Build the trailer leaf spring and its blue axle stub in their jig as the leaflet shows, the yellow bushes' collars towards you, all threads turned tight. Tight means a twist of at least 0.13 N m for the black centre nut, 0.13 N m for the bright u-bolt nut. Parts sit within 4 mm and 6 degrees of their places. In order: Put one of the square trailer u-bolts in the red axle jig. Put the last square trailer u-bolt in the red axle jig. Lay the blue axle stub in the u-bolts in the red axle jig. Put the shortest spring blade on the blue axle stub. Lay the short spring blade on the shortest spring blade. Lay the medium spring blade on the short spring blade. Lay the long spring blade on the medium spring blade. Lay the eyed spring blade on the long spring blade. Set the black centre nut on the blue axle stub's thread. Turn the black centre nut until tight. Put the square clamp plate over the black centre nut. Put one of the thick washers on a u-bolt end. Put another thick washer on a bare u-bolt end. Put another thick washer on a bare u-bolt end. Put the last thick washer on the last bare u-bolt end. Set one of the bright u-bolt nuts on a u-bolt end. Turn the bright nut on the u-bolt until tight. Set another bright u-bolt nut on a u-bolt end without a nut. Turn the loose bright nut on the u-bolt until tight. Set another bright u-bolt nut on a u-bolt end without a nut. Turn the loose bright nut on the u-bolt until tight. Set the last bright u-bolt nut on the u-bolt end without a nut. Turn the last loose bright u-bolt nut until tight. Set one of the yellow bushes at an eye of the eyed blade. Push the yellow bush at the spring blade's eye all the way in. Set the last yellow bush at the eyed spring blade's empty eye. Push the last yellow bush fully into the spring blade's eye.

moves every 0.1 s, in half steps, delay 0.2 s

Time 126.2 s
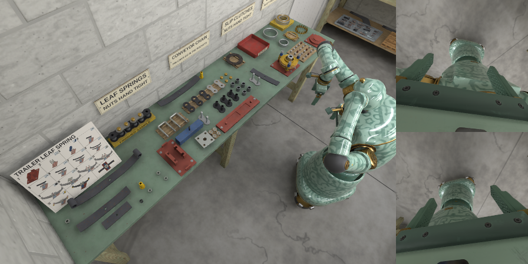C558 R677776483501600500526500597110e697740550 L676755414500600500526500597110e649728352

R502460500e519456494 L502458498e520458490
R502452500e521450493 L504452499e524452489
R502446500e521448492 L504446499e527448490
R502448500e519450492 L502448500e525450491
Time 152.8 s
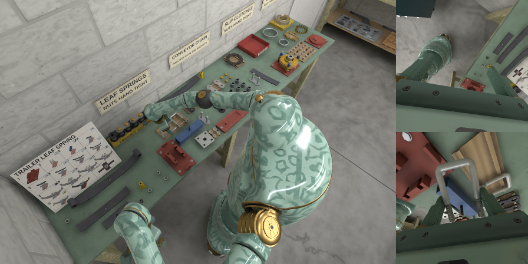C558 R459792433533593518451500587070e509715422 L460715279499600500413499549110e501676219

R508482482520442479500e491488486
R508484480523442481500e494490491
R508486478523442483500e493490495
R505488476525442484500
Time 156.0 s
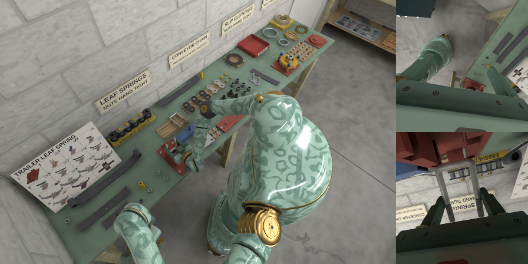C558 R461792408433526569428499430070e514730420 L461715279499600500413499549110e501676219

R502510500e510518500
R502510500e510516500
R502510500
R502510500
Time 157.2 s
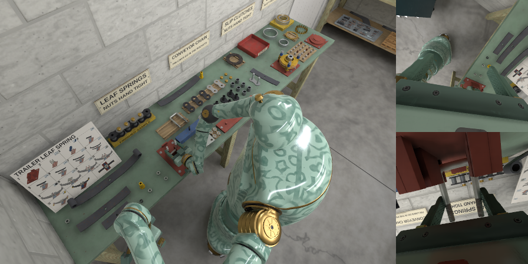C558 R461800407433526569428499430070e517735418 L461715279499600500413499549110e501676219

R500508500
R502506500
R502504500
hold
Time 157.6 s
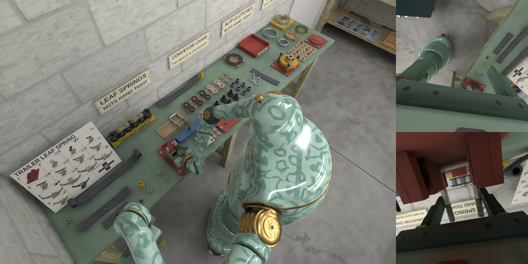C558 R461801408432526569428499430070e519737417 L461715279499600500413499549110e501676219

hold
R500500500
hold
R500500500500500500500
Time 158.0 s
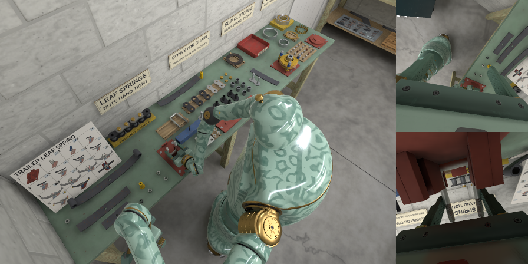C558 R461801408432526569428499430070e519737417 L461715279499600500413499549110e501676219

hold
hold
hold
R502498502500500500514
R502494502
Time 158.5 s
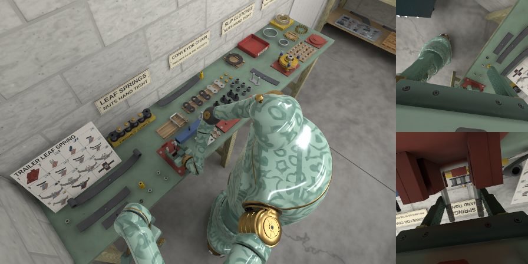C558 R461801407432526569428499430070e519737417 L461715279499600500413499549110e501676219

R500478500
R500458500500502498500
R502438502495512495500
R505426505490526492500e500484527
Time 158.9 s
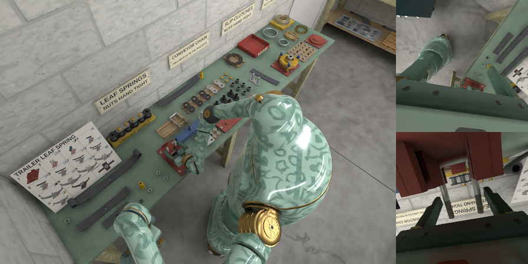C558 R461797407433526569428499430084e518736420 L461715279499600500413499549110e501676219

R509420506483544489500e505498513
R511424504479552486500e505510497
R509442502479546488500e469460488
R507458505484534493500e444418485
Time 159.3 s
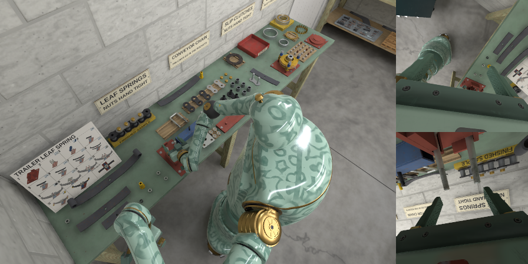C558 R463781408456540580412499452084e519735424 L461715279499600501413499549110e501676219

R506462507489530496500e446408487
R509466504489530494500e460422486
R512460508483538495500e462414486
R516454517477550497500e468398494
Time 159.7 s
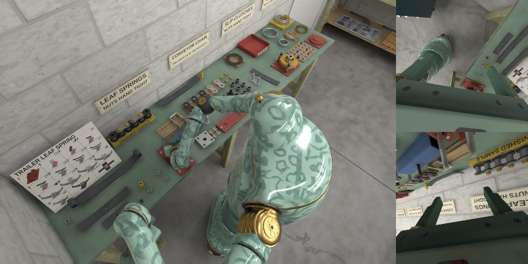C558 R465773409476550584404499473084e509718421 L460715279499600500413499549110e501676219

R516454529471560498500e478400505
R518462537469562500500e494416522
R518472547468562503500
R520484555469562507500
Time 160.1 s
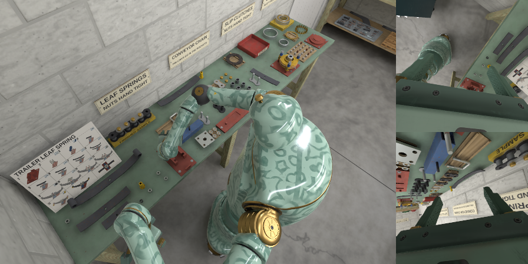C558 R468764413508565576401499512084e505699422 L460715279499600500413499550110e501676219

R518494566471562510500
R517502572474560514500
R516504574475560516500
R515504572477560519500
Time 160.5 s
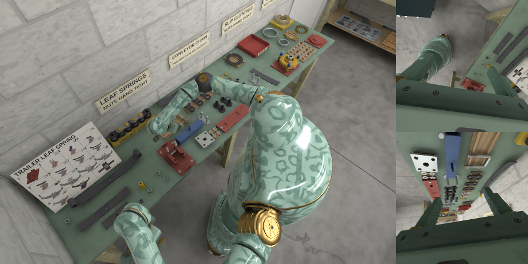C558 R471763426531580551415500553084e511695436 L461715279499600501413499549110e501676219

R513504573480560521500e555512568
R511506571483560524500
R510512567485560526500
R507518560487560527500
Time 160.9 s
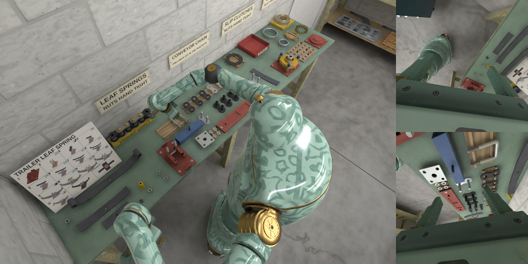C558 R473763441535591522446500584084e521697450 L461715279499600501413499549110e501676219

R505526552492558528500
R501534545494558530500
R500542537496560529500
R499548533500560531500
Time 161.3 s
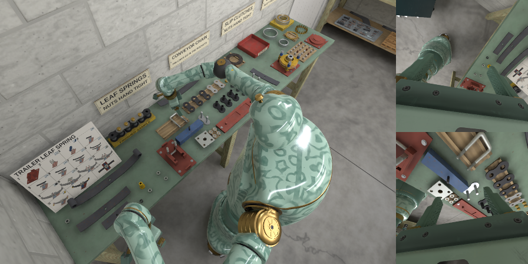C558 R474769453520598502486501599084e532699459 L461715279499600501413499549110e501676219

R497558525504560530500
R496564519507558531500
R497572513511558530500
R496578509514560528500
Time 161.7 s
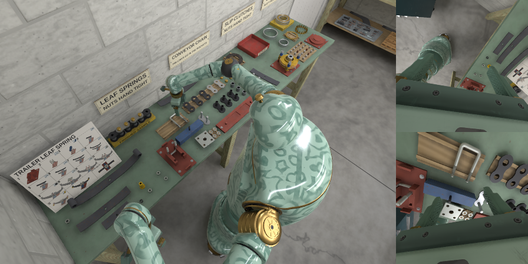C558 R473780459499600499530501595084e542704464 L461715279499600501413499549110e501676219

R496578503516556525500
R496574503515552523500
R498560500512538518500e492522489
R500544500508520509500
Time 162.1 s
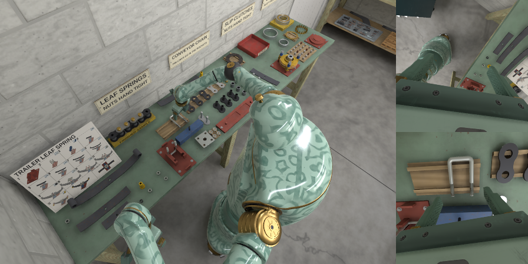C558 R472796461484598512566501575084e545711464 L461715279499600500413499549110e501676219

R500524500505508503500
R502512500
hold
hold
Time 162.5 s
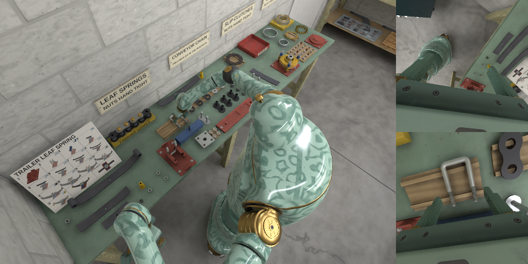C558 R471803461482597518573501568084e543713463 L461715279499600500413499550110e501675219

R500500500500498500500
R496516501
R493534504500496500500
R489550506
R489554508
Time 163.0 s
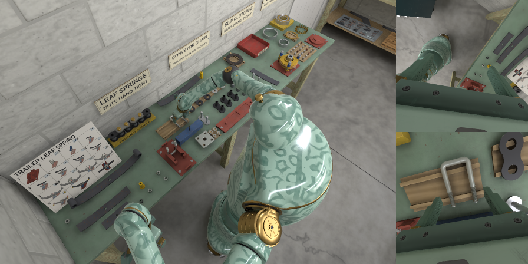C558 R471805461481597517572501569084e542715461 L461715279499600500413499549110e501675219

R493542506
R495526505500500502500
hold
R500504500
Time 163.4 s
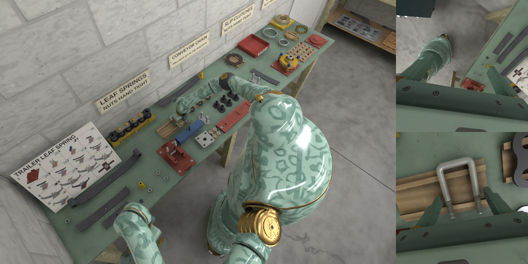C558 R469815462481597517571501570084e538721457 L461715279499600500413499549110e501675219

hold
hold
R502498500500500500460
R502498500500500500460
